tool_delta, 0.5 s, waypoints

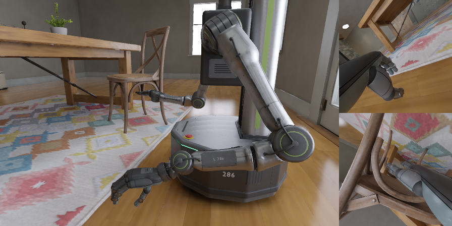R -191 201 1754, -21 -72 66, -49 67 56, 58, tips 81 105 104, 41 174 111, 7 187 116, -28 176 111, -59 147 98. L -151 483 621, -43 90 -1, 90 43 4, 55, tips 18 -19 148, 25 -92 149, 5 -92 149, -15 -93 145, -33 -95 130. Camera 613, 0 26 97, 100 0 0

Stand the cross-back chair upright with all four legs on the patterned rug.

R502411428473489485500t500500500i500500500m500500500r500500500l500500500 L500500500500500500501t500500500i500500500m500501499r500500500
